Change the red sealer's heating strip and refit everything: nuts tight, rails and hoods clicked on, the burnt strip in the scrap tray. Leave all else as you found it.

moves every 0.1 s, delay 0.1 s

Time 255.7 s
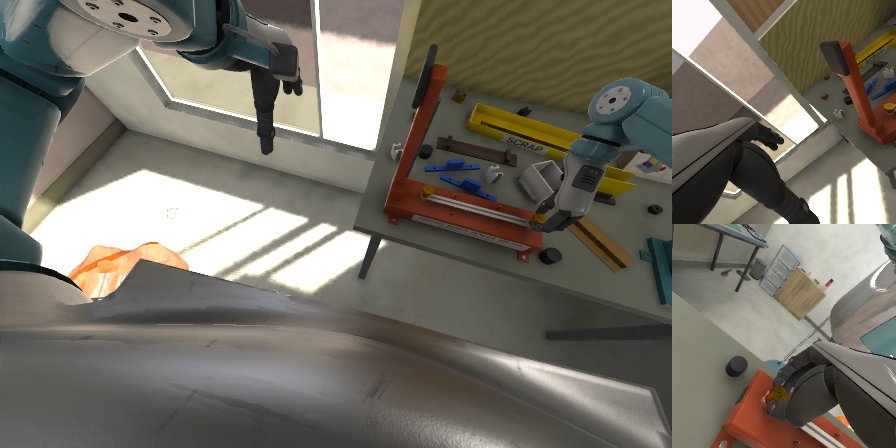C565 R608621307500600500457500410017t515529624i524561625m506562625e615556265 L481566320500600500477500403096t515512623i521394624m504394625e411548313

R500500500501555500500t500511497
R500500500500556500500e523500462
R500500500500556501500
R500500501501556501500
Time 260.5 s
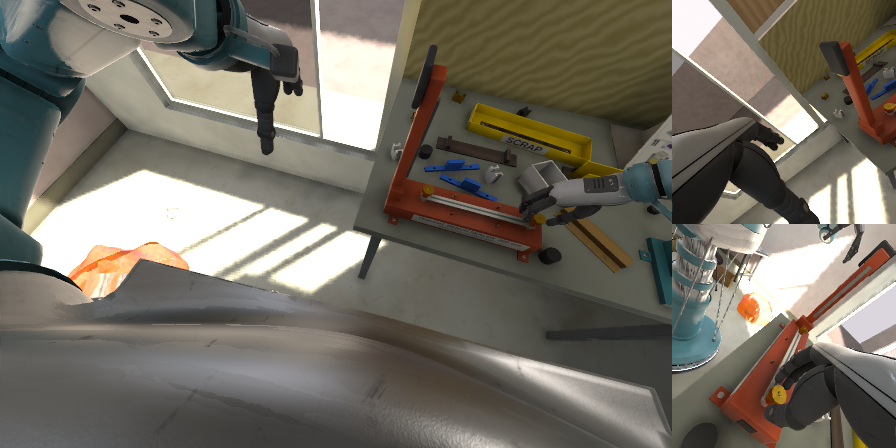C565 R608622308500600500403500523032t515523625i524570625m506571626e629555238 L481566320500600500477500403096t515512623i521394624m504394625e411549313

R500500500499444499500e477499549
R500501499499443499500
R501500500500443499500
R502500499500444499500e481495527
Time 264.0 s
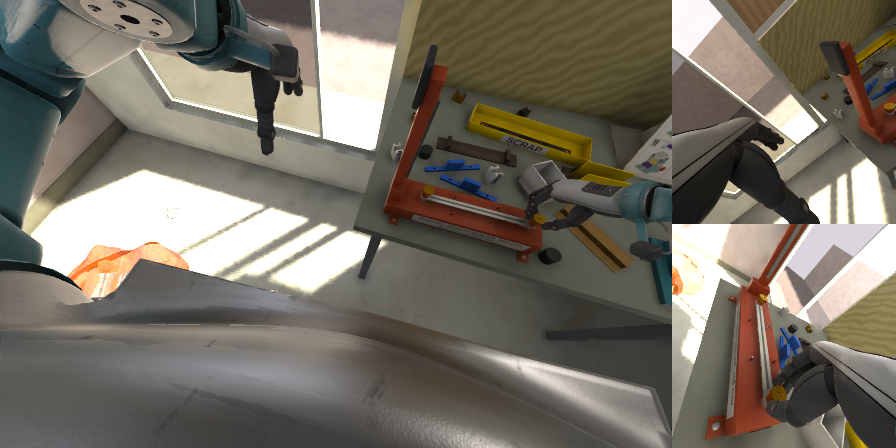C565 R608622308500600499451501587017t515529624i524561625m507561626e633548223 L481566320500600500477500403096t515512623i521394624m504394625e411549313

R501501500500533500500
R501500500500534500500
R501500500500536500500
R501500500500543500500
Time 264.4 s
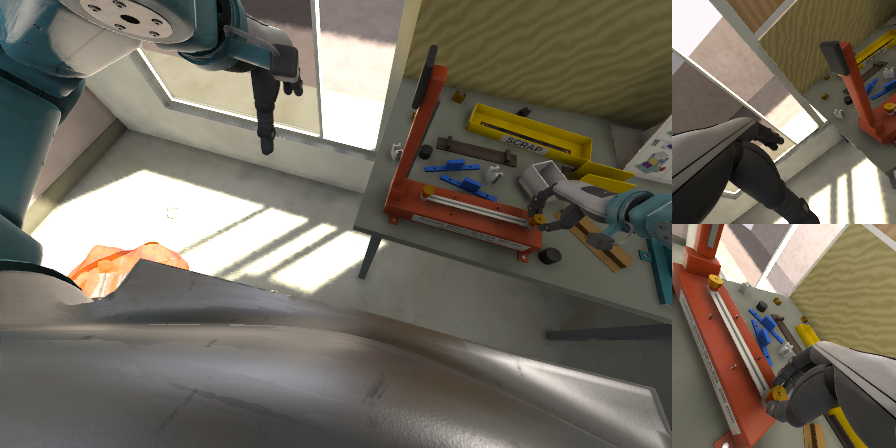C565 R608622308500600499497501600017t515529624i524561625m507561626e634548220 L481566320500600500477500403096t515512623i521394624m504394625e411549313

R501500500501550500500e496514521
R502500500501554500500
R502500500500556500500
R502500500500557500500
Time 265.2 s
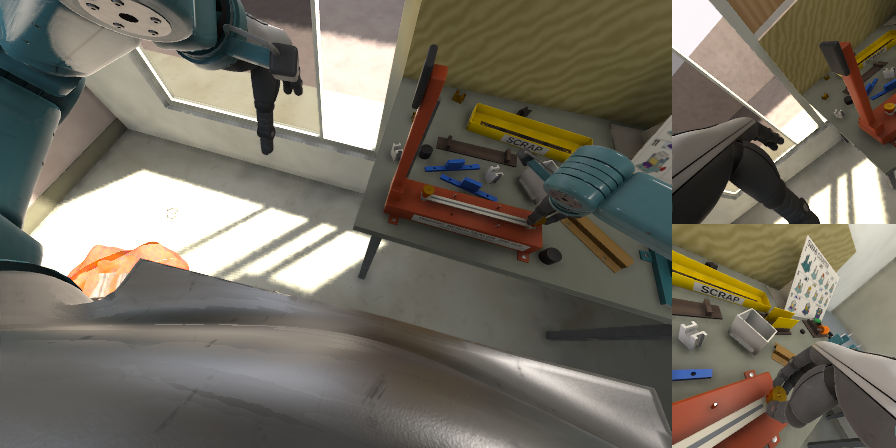C565 R609622308500600500598500519018t515528624i524560625m507561626e625564243 L481566320500600500477500403096t515512623i521394624m504394625e411548313

R501500499500500500500
Rt501509498i500497499m500496498
R500499500500504500500t500503499i500499499m500498499
R500499500500507500500t500499500i500501500m500501500e498499506
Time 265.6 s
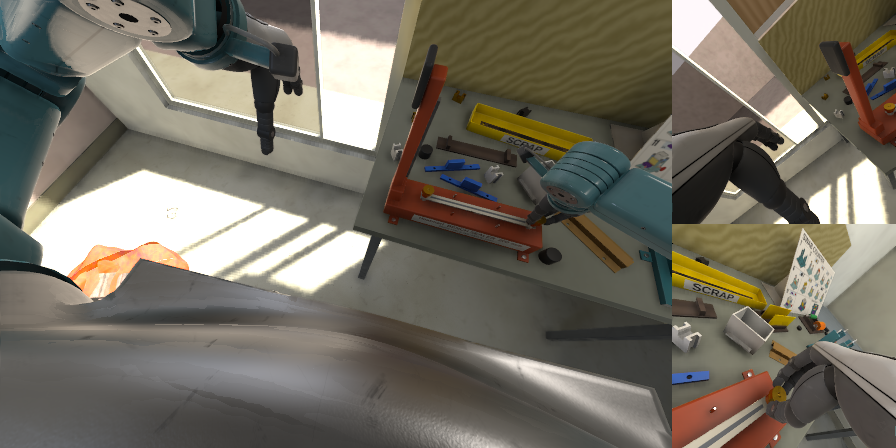C565 R609622308500600500598500517018t515528624i524560625m507561626e624564243 L481566320500600500477500403096t515512623i521394624m504394625e411548313

R500500500500502500500t500499500m500501500
R500500500500493500500t500499500i500502500m500502500
R500500500500474500500t500498500i500503500m500502500
R500500500500456500500t500495500i500506500m500506500
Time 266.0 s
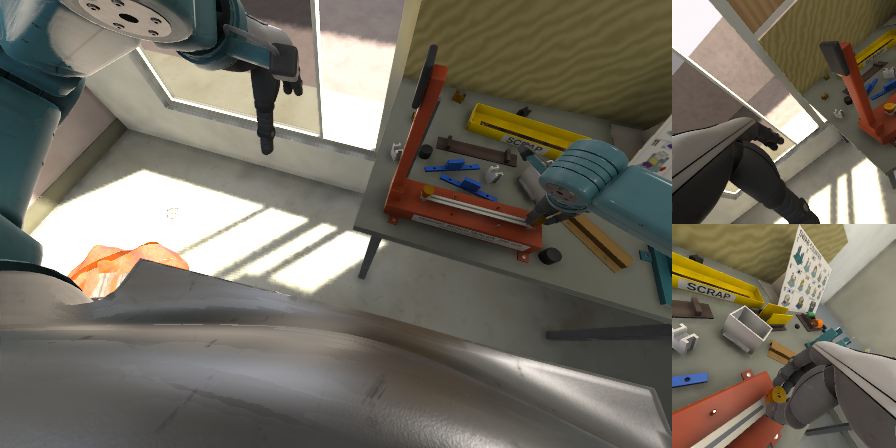C565 R609622308500600500599500516021t515526624i524562625m507562626e625563244 L481566320500600500477500403096t515512623i521394624m504394625e411549313

R500500500500446500500t500495500i500507501m500508500
R499500500500443500500t500498500m500506500
R499500500500443500500t500501500i500503500
R499500500500444501500e508475472
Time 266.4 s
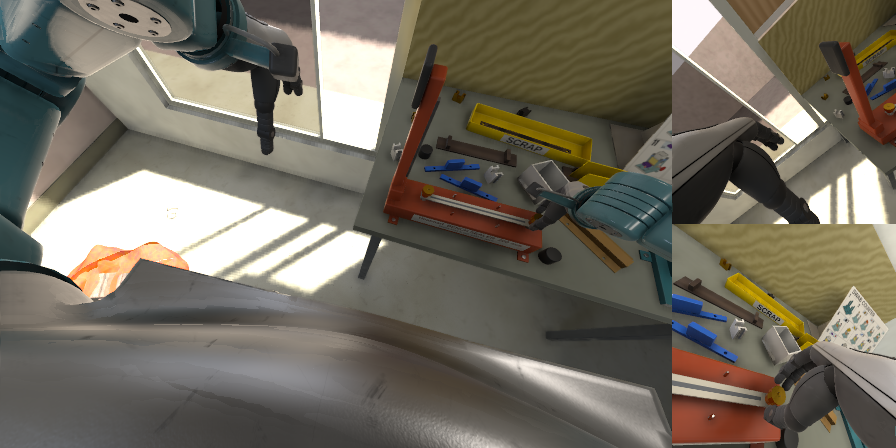C565 R609622308500600499564500577033t515521624i524569626m507570626e631555229 L481566320500600500477500403096t515512623i521394624m504394625e411549313

R499500500500452501500e505478485
R500499501501461501500e503483494
R500500500501466501500
R501499500501468500500
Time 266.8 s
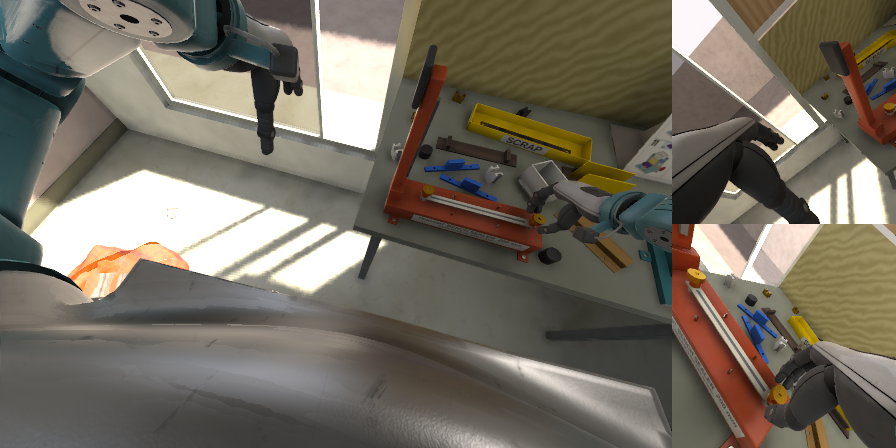C565 R608622308500600499498501600032t515523624i524570625m507570626e634547221 L481566320500600500477500403096t515512623i521394624m504394625e411549313

R500500500500469500500
R500500500500470500500
R499500500500469500500e499500513
R499500500500465500500
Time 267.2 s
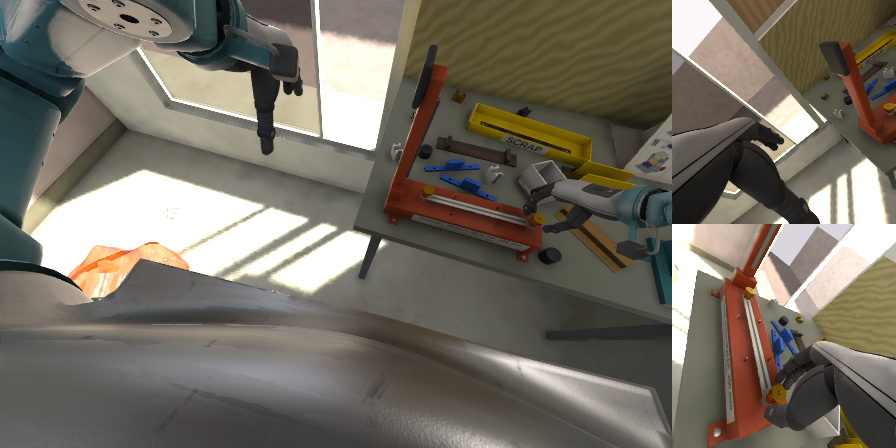C565 R609622308500600500455500589032t515523624i524570625m507570626e634546223 L481566320500600500477500403096t515512623i521394624m504394625e411549313

R499499500500460500500
R498500499500456500500
R499500500500451500500e490508539
R499500500499446500500
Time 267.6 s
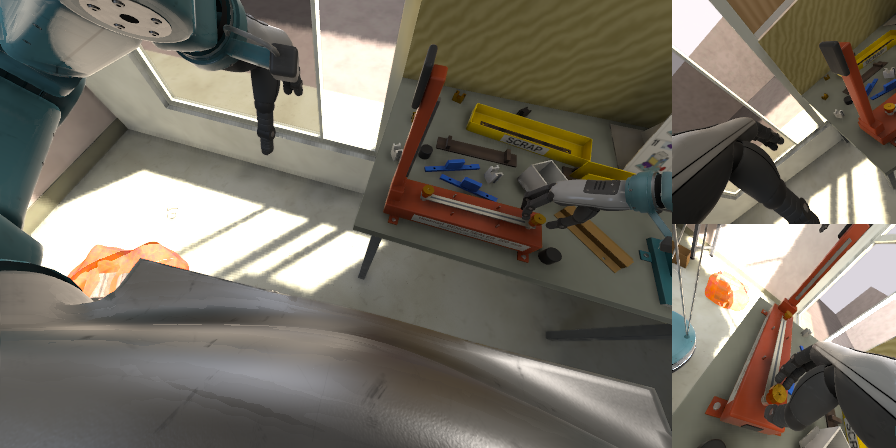C565 R608622308501600500414500551032t515523624i524570625m507570626e632548232 L481566320500600500477500403096t515512623i521394624m504394625e411549313

R500499500500444500500
R500500499500444500500
R500500499499444499500e475502546
R500500499499443498500
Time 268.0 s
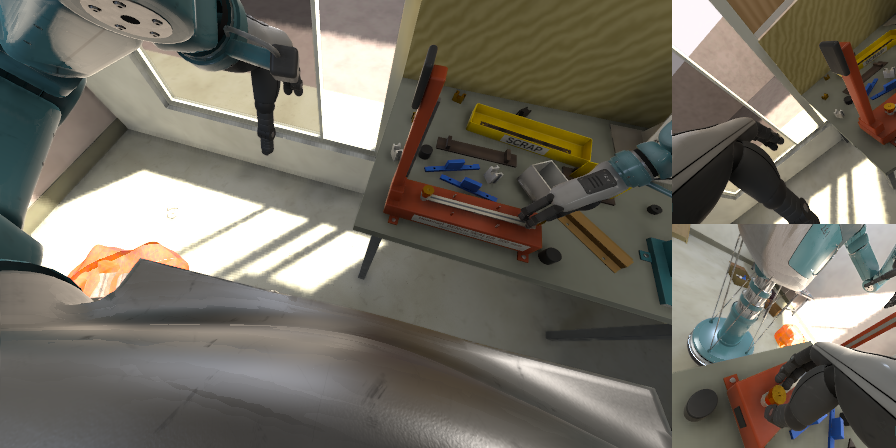C565 R608622308499600501403499474032t515523624i524570625m507570626e624552251 L481566320500600500477500403096t515512623i521394624m504394625e411549313

R501500500500443498500
R502500500500449499500e483496524
R502500500499469499500
hold
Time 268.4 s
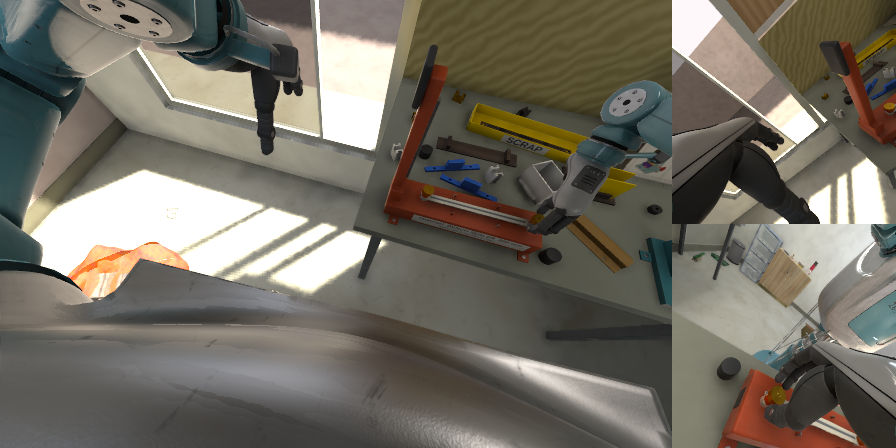C565 R608622307499600500451500413032t515523624i524570625m507570626e616551265 L481566320500600500477500403096t515512623i521394624m504394625e411549313

R501501500500498499500
R500500500
hold
R500500500
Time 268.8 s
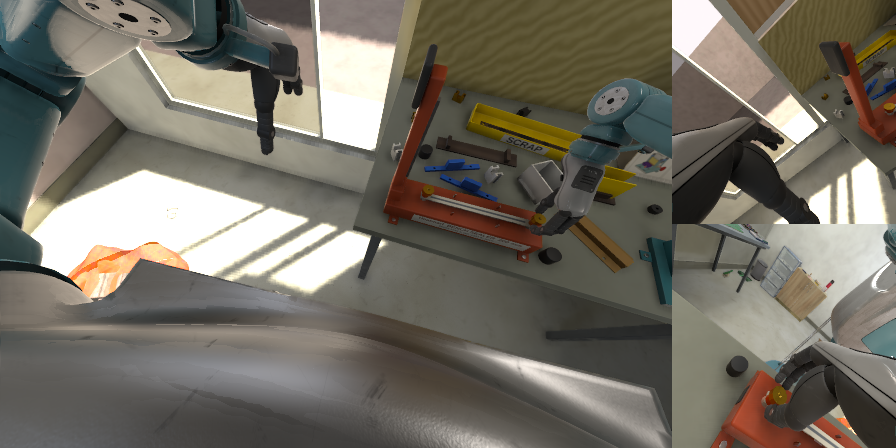C565 R608622307500600500460500408032t515523624i524570625m507570626e614551267 L481566320500600500477500403096t515512623i521394624m504394625e411548313

Rt500504500i500497500m500496499
Rt500506500i500496500m500494499
Ri500496500
Rt500505500i500496500m500495500
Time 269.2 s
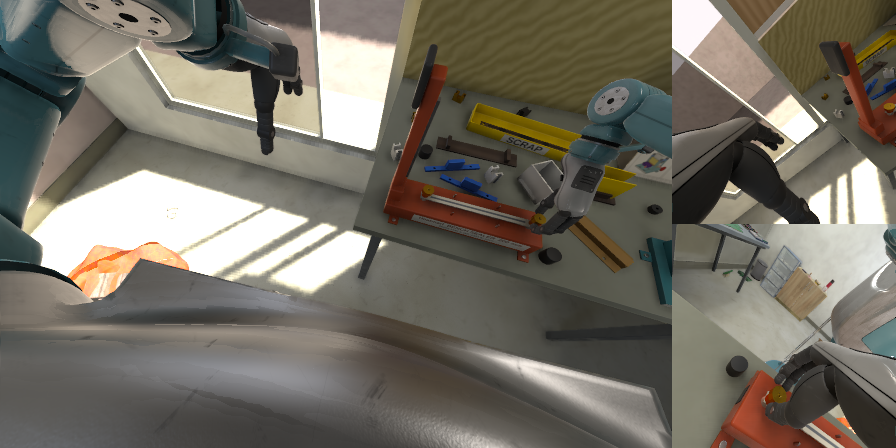C565 R608622307500600500460500408025t515527625i524567625m507566625e615551267 L481566320500600500477500403096t515512623i521394624m504394625e411548313

Rt500500499i500496500m500496500
Ri500496500m500496500
Rt500499500i500496500m499500500
Ri500496500
Ri500495500m500501500
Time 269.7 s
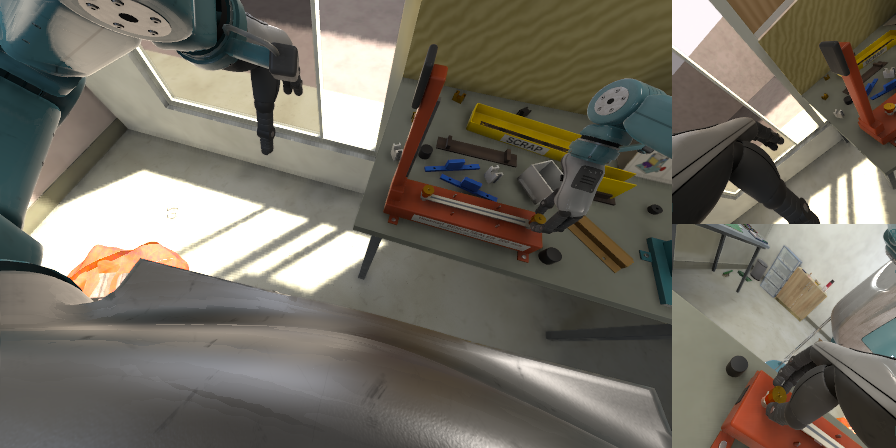C565 R608622307500600500460500408021t515526624i524562625m507562625e615551267 L481566320500600500477500403096t515512623i521394624m504394625e411549313

Rt501503500i500499500m500498500
Rt501507498i499498499m500496499
Rt501506499i499499499m500497499
R500500500500505500500t501507499i499496499m500496499
R500500500500525500500t501507499
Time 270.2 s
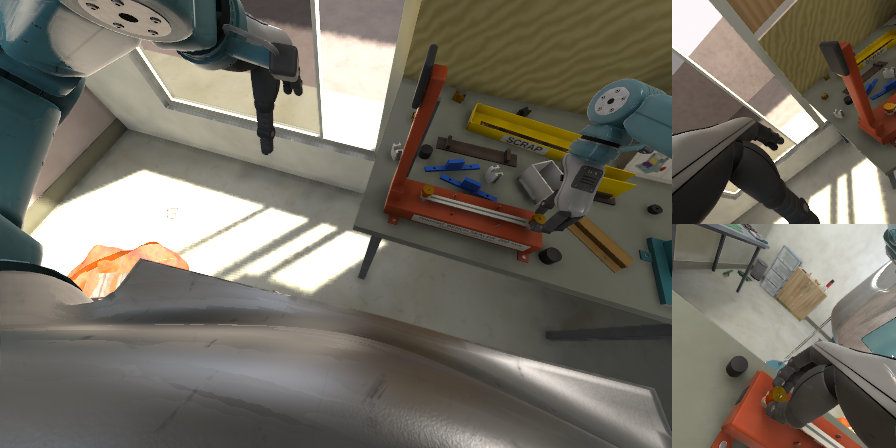C565 R608622307500600500460500408019t515527624i524561625m506562625e615551266 L481566320500600500477500403096t515512623i521394624m504394625e411549313

R499500500501545500500t501508499i499495499m500495499
R499501501501555500500t500508498e521501471
R500501501500556500500t500509498
R500501501500556501500t500510497i499495498m500495498
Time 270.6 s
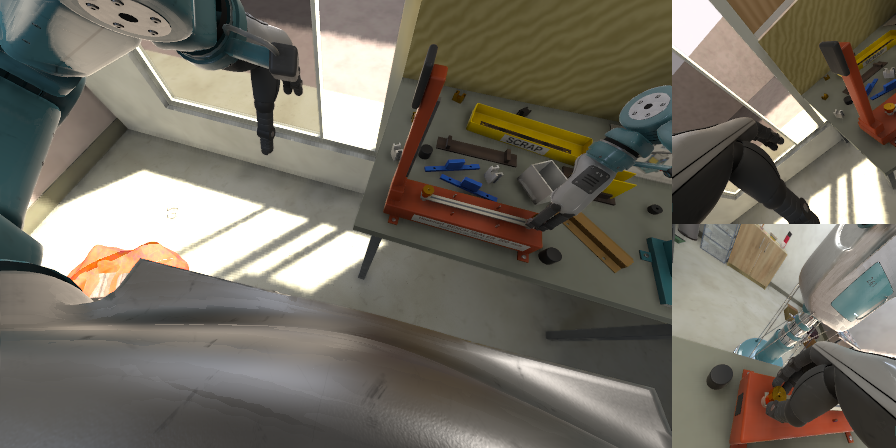C565 R608622307501600500418501443018t515528625i524560626m507561626e620552259 L481566320500600500477500403096t515512623i521394624m504394625e411549313

R500501501501556501500t501510497i499494498e524495453
R501500501501556500500t501511497m499494497
R501500501500555500500
R501500501501551500500
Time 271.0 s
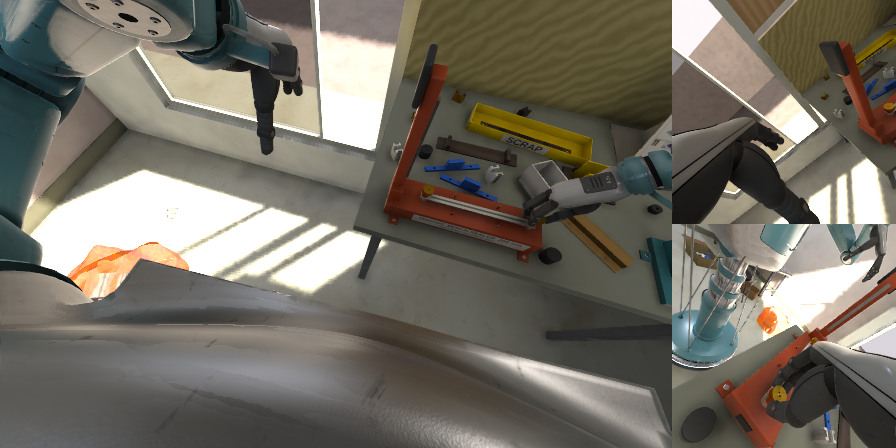C565 R608622308501600500402501521018t515528624i524560625m507561625e630550240 L481566320500600500477500403096t515512623i521394624m504394625e411549314

R501501501501547500500
R502501501501542500500
R501500500501535500500
R501500500500531500500e502491489
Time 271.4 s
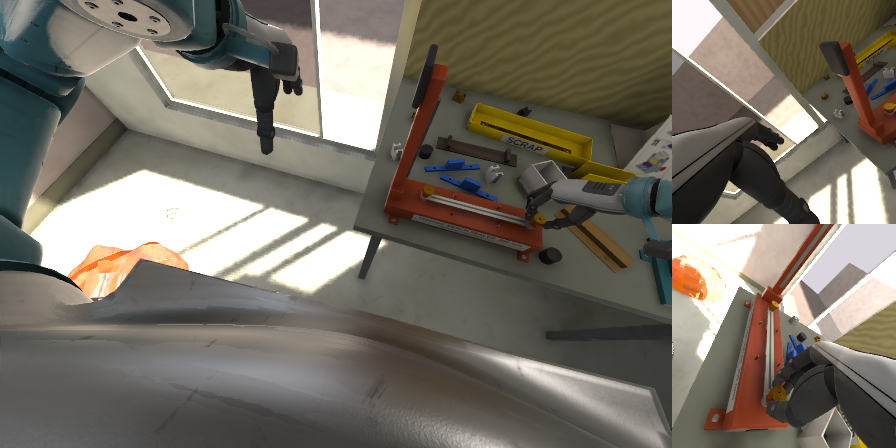C565 R608622308500600500439501579017t515528624i524560625m506561625e633546226 L481566320500600500477500403096t515512623i521394624m504394625e411548314

R501501500500529500500
R501500500500530500500
R501500500500531500500
R501501500500531500500
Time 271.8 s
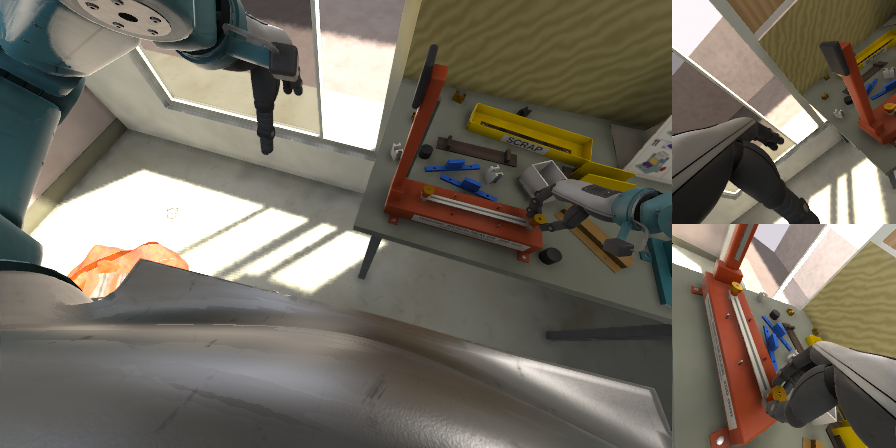C565 R608622308500600500479500598017t515528624i524560625m506561625e634544222 L481566320500600500477500403096t515512623i521394624m504394625e411548313

R501500500500534500500t499507499i499495499m500496499
R501500500500543500500t499508498
R502500500501551500500t499509498i499494498m500495498
R502500500501555499500t500511498m500494498
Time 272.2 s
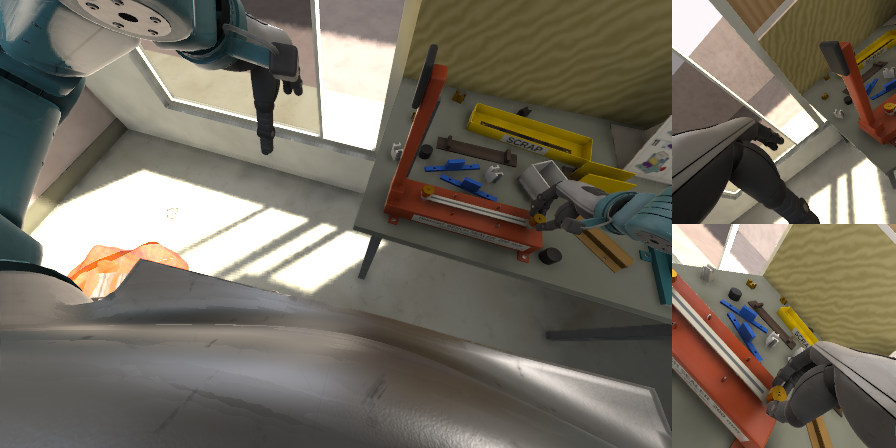C565 R608622308500600499530501595018t514528624i524561626m506561625e633547224 L481566320500600500477500403096t515512623i521394624m504394625e411548313

R502500500500556499500t501511497
R502500499500557500500e484517544
R501500499500551500500
R501500499500531499500
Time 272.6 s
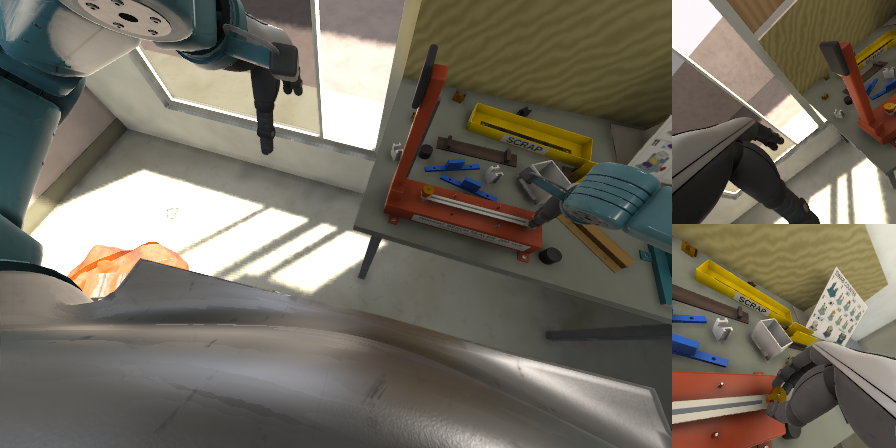C565 R609622308499600500590500543017t514527625i524559625m506561625e629555240 L481566320500600500477500403096t515512623i521394624m504394625e411548313

R500500499499511499500
Rt501508498i499497499m500496498
hold
R500500499500501500500t501506499i499498499m500497499
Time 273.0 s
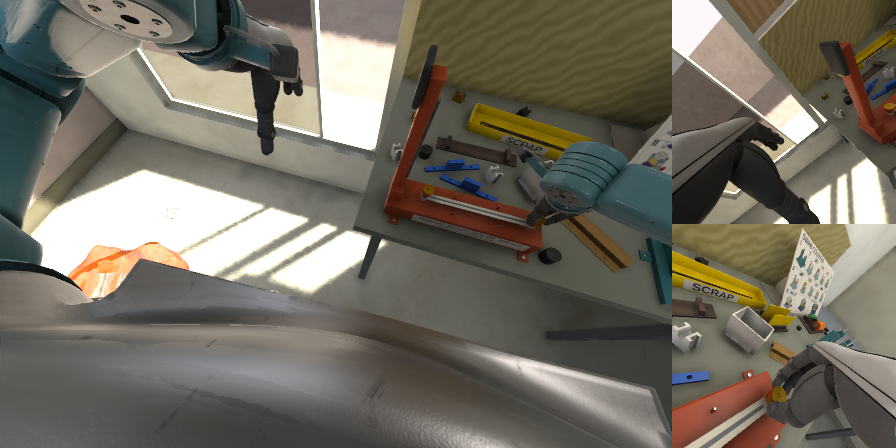C565 R609622308500600500599500517018t514527624i524560625m506561625e626557246 L481566320500600500477500403096t515512623i521394624m504394625e411549313

R500500499500504500500t500502500i500499500m500499500
R500500499500506500500t500499500i501500500m500501500
R500500500500501500500i500501500m500501500
R501500500500490500500t500498500i500502500m500502500
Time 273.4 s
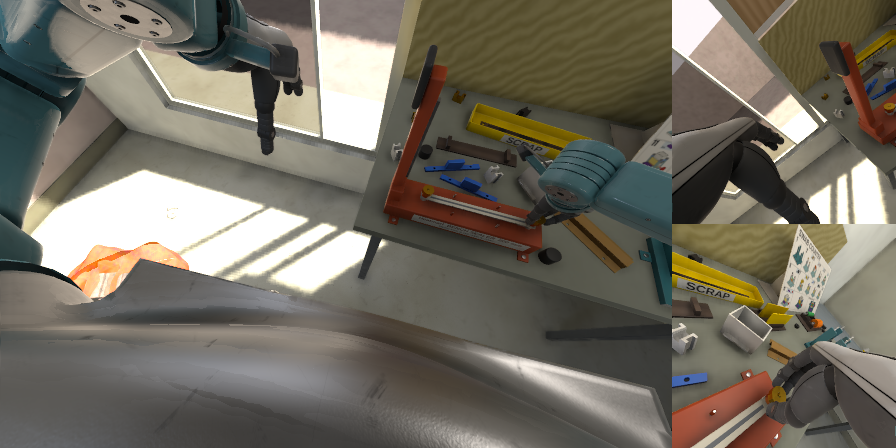C565 R609622308500600500599500512020t514526625i524561626m506562626e625558247 L481566320500600500477500403096t515512623i521394624m504394625e411549313

R501500500500470500500t500498500i499503500m500502500
R500500501500453500500t500494500i500508500m500508500
R499500500500445500500t501495500i500508500e517480458
R499500500500443500500t501498500i500506500
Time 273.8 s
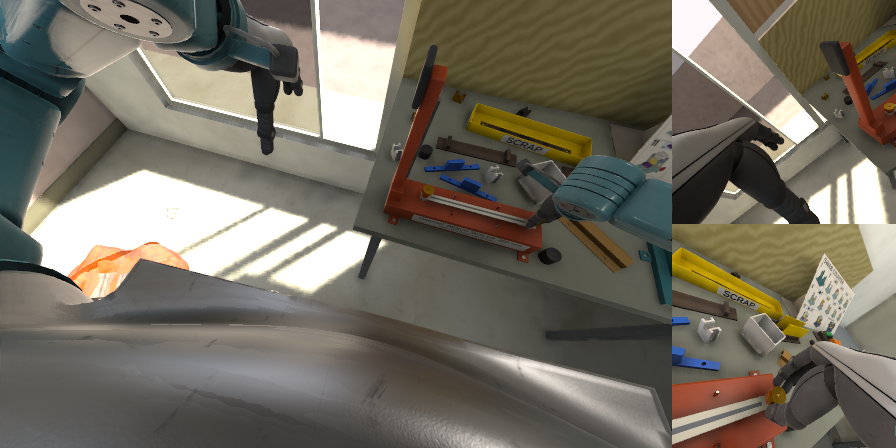C565 R609622308500600500587500549026t514524625i524564626m506565626e629555239 L481566320500600500477500403096t515512623i521394624m504394625e411549313

R499499500500443501500t501502500
R499500500500445501500
R500499500501454501500e503486484
R500499501501464501500
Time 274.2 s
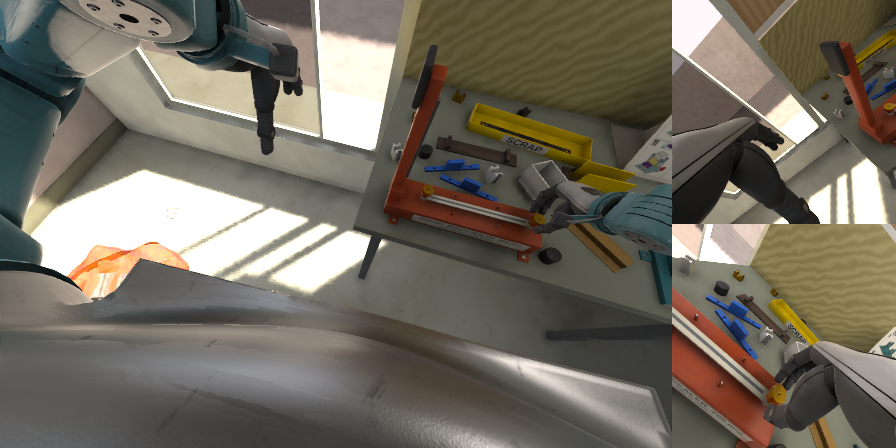C565 R608622308500600499524501597033t515522625i524570626m506570626e633547224 L481566320500600500477500403096t515512623i521394624m504394625e411549313

R500499501501468501500
R500500500500469500500
R501499501500470500500
R499500501500470500500
